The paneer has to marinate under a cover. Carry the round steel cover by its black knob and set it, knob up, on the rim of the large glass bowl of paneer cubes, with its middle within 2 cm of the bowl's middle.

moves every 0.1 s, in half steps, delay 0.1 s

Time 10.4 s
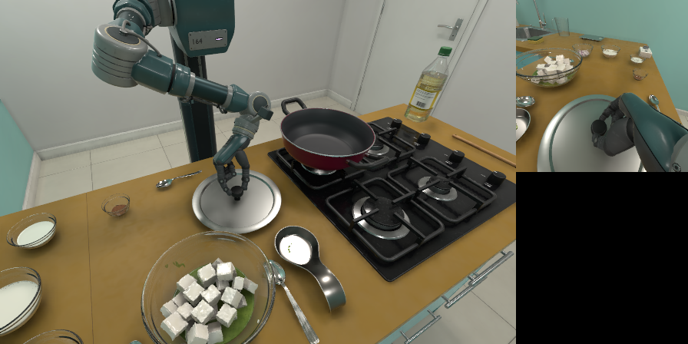C540 R489618372523586455411500455014t515527624i515568625m507544564r490541557l478541551e429544392

R499414490m500501499r500501499l500501500e492430494
R496414463e489424497
R495426432
R490450406
R490466392500498500500
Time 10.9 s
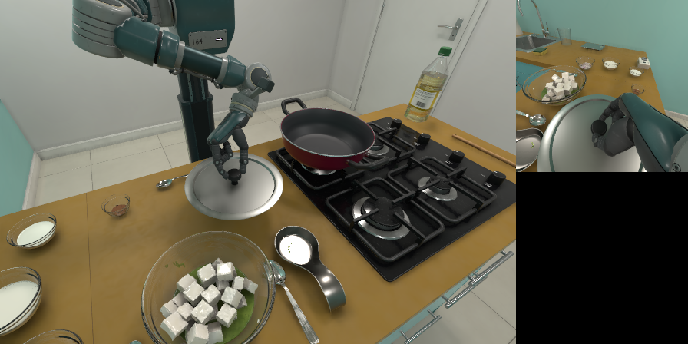C540 R489599365523586455411500455014t515527624i515568625m506545562r490542556l478542551e425529391

R488482386
R488486386
R487490389e497516499
R489492388
R487496391
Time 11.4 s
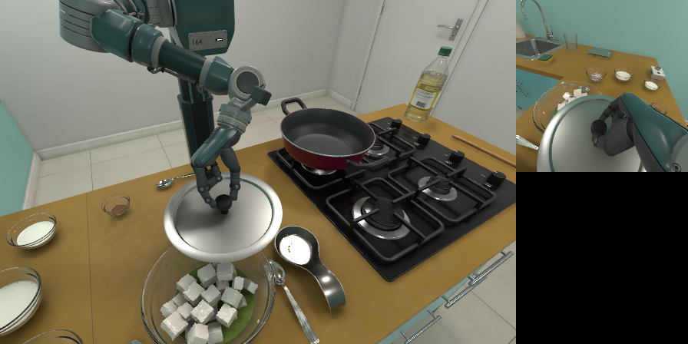C540 R486594335523586456411500454014t515527624i515568625m507545562r490542556l478542551e422528391

R489500396
R492502410
R493504427
R496506449
R496508468498498501500
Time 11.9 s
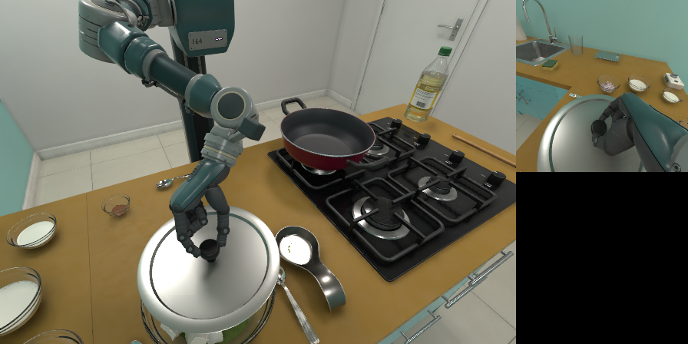C540 R483594310523587456411500454014t515527624i515568625m507545562r490542556l478542551e429533392

R499506484
R500502494
hold
hold
hold
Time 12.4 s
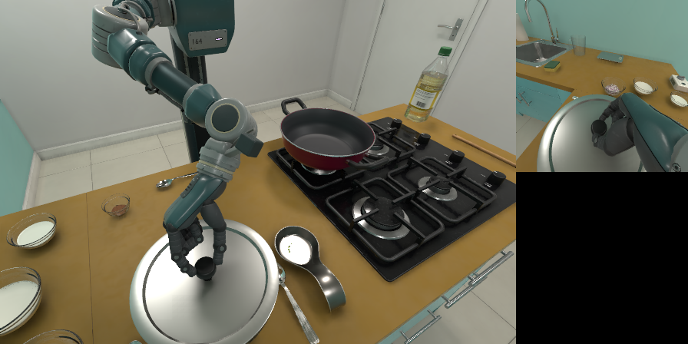C540 R483596304524586455412500453014t515527624i515568625m507545562r490542556l478542551e433536392

R499508503
R501518502
R501524504
R501518504
R501514504
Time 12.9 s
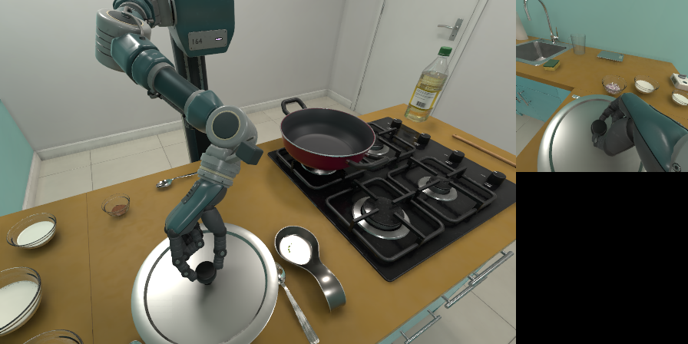C540 R483599304524586455412500453014t515527624i515568625m507545562r490542556l478542551e434538393

R501510504
hold
hold
hold
hold
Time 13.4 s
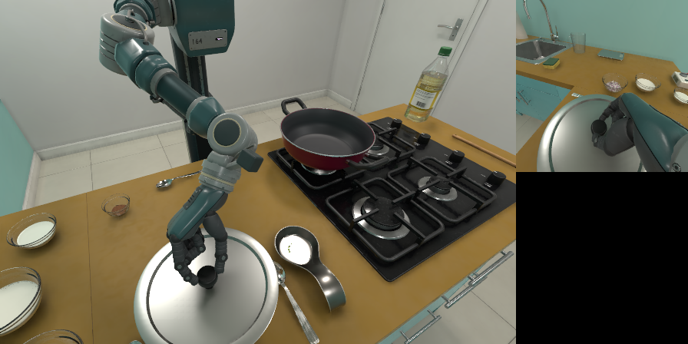C540 R483602304524586455412500453014t515527624i515568625m507545562r490542556l478542551e435539393

Rt501515496i502484496r500501500
R499500504t500507498i501492498
Rt500499500i500501500r500499500
Rr500499500
Rt500499500i500502500
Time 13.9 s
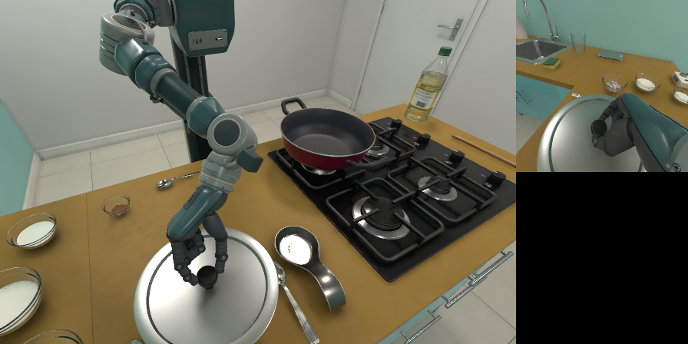C540 R483602304524586455412500453016t515526624i515569625m507545562r490542556l478542551e435539393

Rt500498500i500502500
Rt500497500i500503500
Rt500490500i500508500m500499505r500499502l500500502
Rt500492500i500506500m500498507r500499506l501498505
Rm500498507l501497504
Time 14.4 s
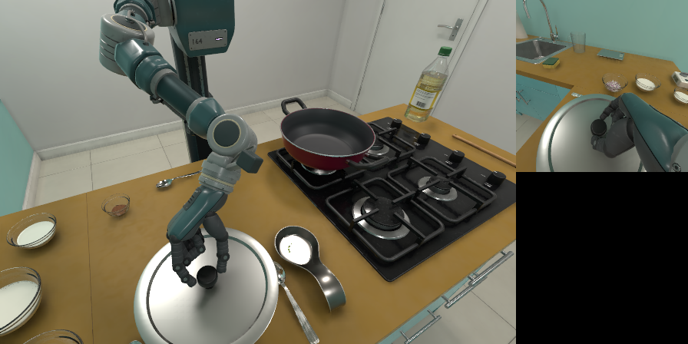C540 R483602304524586455412500453023t515522624i515574625m507545563r490541557l478542551e435540393

Rm500500506l501498505
Rm500500505r500500502l500500503
Rr500500502l500500503
R500488506t500498500i500502500r500500502
R500472506t500499500i500501500r500500502
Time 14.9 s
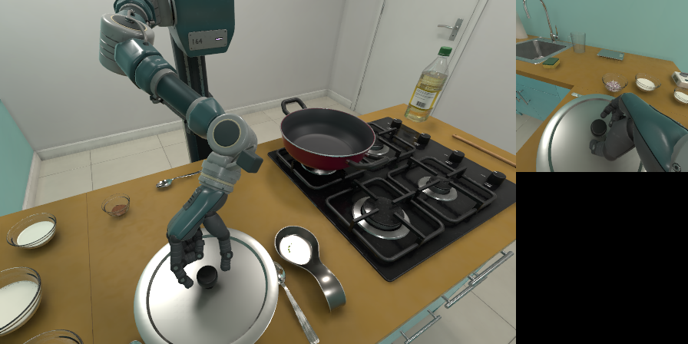C540 R483602304524586455412500453030t515516624i515577625m506543573r490541563l479540558e435540393

R497450511497500499500t500494500i500506500r500500502l500500501
R495434518t500500501i500501500
R488420533497500499500t500495500i500505500
R484412547497500499500t500495500i500505500
R479416559497500499500t500494500
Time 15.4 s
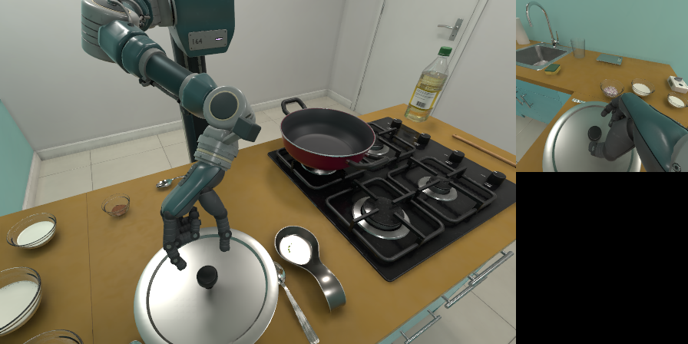C540 R482589307524585454412500453035t515513625i515581625m506543574r490540566l478539560e428531391

R477428564
R479446559499500498500
R483462550
R488478535500500500500
hold
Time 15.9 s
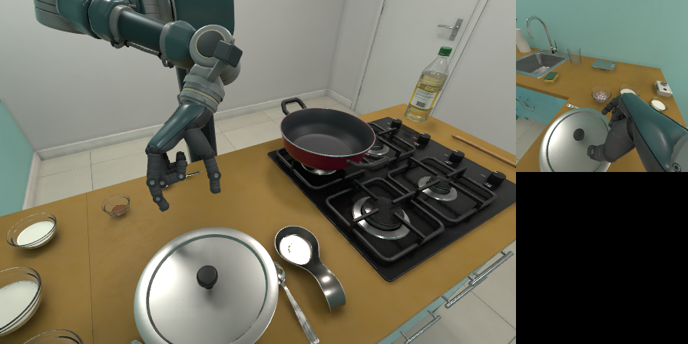C540 R476573321525584452412500453043t515507625i514586625m506543574r490540566l478539560e413520391

hold
hold
R501498504
hold
hold
